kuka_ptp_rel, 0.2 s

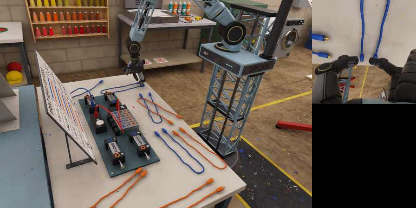R joints 26 48 -2 113 -16 29 76, 533 -288 44, -22 -6 -97, 3 -100 6, 26, tips 0 -26 158, 30 125 157, 0 24 160, -30 125 157. Torso joints 640. Base. Camera 1157 931 746, -46 -71 -54, -87 49 8

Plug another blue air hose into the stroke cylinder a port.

PTP_REL {A1 -0.12, A2 0.51, A3 -0.13, A4 0.03, A5 0.09, A6 -0.47, A7 0.25}
GRIP(26.4)
